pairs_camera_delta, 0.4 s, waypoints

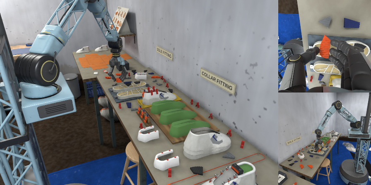R -164 -111 1658, 3 90 44, 92 -19 33, 31, tips 0 -28 175, 30 26 178, 0 26 177, -30 26 177. Base. Camera 717, -3 -90 -44

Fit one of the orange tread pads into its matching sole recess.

position x=+18 y=+34 z=-64 rotation rx=+0.7 ry=+35.0 rz=+17.1 grip=-15 thumb thumb_x=+0 thumb_y=+5 thumb_z=-1 index index_x=+0 index_y=-2 index_z=-1 middle middle_x=+0 middle_y=-2 middle_z=-1 ring ring_x=+0 ring_y=-2 ring_z=-1
